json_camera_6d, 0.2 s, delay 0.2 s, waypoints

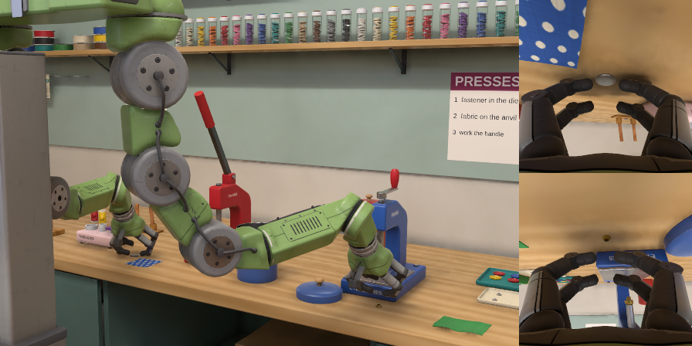R 276 258 1475, 36 68 64, -83 -9 55, 21, tips 18 -19 131, 18 19 131, -18 19 131, -18 -19 131. L -357 228 1915, 13 74 66, -97 -3 23, 32, tips 18 24 130, 18 -24 130, -18 -24 131, -18 24 131. Camera 511, 0 -99 -14
{"right": {"position": [0.276, 0.258, 1.475], "rotation": [-0.433, 0.724, -0.537, -0.828, -0.085, 0.554], "gripper": 0.021, "thumb": [0.018, -0.019, 0.131], "index": [0.018, 0.019, 0.131], "middle": [-0.018, 0.019, 0.131], "ring": [-0.018, -0.019, 0.131]}, "left": {"position": [-0.357, 0.228, 1.915], "rotation": [-0.192, 0.670, -0.717, -0.973, -0.034, 0.228], "gripper": 0.032, "thumb": [0.018, 0.024, 0.130], "index": [0.018, -0.024, 0.130], "middle": [-0.018, -0.024, 0.131], "ring": [-0.018, 0.024, 0.131]}}

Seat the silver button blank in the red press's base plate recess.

{"right": {"position": [0.277, 0.259, 1.476], "rotation": [-0.443, 0.722, -0.532, -0.823, -0.092, 0.560], "gripper": 0.022, "thumb": [0.018, -0.019, 0.131], "index": [0.018, 0.019, 0.131], "middle": [-0.018, 0.019, 0.131], "ring": [-0.018, -0.019, 0.131]}, "left": {"position": [-0.358, 0.230, 1.916], "rotation": [-0.184, 0.668, -0.721, -0.974, -0.027, 0.224], "gripper": 0.019, "thumb": [0.018, 0.018, 0.130], "index": [0.018, -0.017, 0.130], "middle": [-0.018, -0.016, 0.131], "ring": [-0.018, 0.015, 0.131]}}
